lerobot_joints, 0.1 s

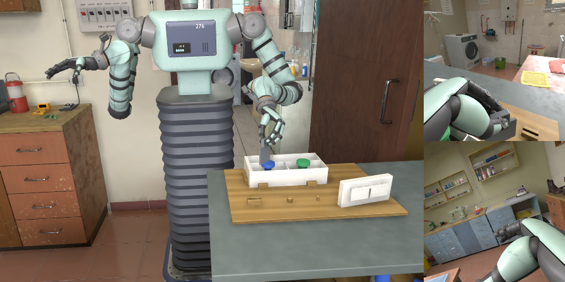R joints 9 13 -5 143 80 128 -119, 372 -383 1224, 86 -35 -36, -35 -93 5, 81, tips 13 -10 103, 18 89 104, 3 90 105. L joints 10 32 -25 117 19 -81 126, 484 212 1026, 52 -45 -73, -67 -74 -2, 5, tips 13 -30 104, 18 -47 105, 4 -48 105. Torso joints 408. Base. Camera 1344 40 1357, -94 2 -35, 3 100 -4
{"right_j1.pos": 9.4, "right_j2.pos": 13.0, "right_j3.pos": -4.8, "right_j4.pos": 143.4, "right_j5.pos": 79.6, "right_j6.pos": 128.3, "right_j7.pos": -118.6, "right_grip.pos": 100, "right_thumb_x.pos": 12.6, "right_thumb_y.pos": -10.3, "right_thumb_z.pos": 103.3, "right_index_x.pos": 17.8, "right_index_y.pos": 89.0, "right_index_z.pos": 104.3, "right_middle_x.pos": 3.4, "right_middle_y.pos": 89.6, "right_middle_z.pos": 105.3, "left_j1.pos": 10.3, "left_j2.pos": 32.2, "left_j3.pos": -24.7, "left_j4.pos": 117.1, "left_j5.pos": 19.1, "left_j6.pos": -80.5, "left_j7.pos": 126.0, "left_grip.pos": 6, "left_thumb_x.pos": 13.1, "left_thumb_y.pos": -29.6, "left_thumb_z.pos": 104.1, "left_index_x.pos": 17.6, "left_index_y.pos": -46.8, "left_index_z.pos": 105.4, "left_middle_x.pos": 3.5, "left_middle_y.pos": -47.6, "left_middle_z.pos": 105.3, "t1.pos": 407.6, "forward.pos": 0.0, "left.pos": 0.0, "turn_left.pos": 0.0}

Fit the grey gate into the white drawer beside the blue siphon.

{"right_j1.pos": 9.4, "right_j2.pos": 13.1, "right_j3.pos": -4.8, "right_j4.pos": 143.4, "right_j5.pos": 79.7, "right_j6.pos": 128.3, "right_j7.pos": -118.6, "right_grip.pos": 100, "right_thumb_x.pos": 12.6, "right_thumb_y.pos": -10.3, "right_thumb_z.pos": 103.3, "right_index_x.pos": 17.8, "right_index_y.pos": 89.0, "right_index_z.pos": 104.3, "right_middle_x.pos": 3.4, "right_middle_y.pos": 89.6, "right_middle_z.pos": 105.3, "left_j1.pos": 6.0, "left_j2.pos": 22.7, "left_j3.pos": -23.5, "left_j4.pos": 120.0, "left_j5.pos": 9.2, "left_j6.pos": -93.4, "left_j7.pos": 135.4, "left_grip.pos": 0, "left_thumb_x.pos": 14.7, "left_thumb_y.pos": -45.1, "left_thumb_z.pos": 98.5, "left_index_x.pos": 16.9, "left_index_y.pos": -36.5, "left_index_z.pos": 101.3, "left_middle_x.pos": 4.1, "left_middle_y.pos": -41.8, "left_middle_z.pos": 102.5, "t1.pos": 407.6, "forward.pos": 0.0, "left.pos": -0.1, "turn_left.pos": 0.0}
